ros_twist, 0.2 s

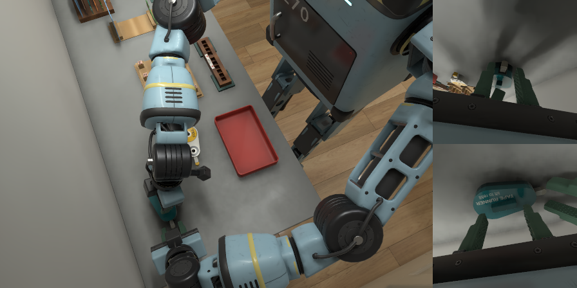R 540 88 59, 26 -4 -96, 14 99 0, 58. L 552 169 32, -10 -63 -77, 99 -15 0, 32. Base. Camera 530 330 856, -21 -34 -92, -85 53 0

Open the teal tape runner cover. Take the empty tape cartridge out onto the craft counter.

right_twist: {linear: {x: -0.001, y: -0.001, z: -0.054}, angular: {x: 0.03, y: -0.01, z: 0.00}}
right_gripper: {position: 0.058}
left_twist: {linear: {x: -0.004, y: -0.021, z: -0.038}, angular: {x: 0.00, y: 0.00, z: 0.00}}
left_gripper: {position: 0.032}
cmd_vel: {linear: {x: 0.000, y: 0.000}, angular: {z: 0.00}}
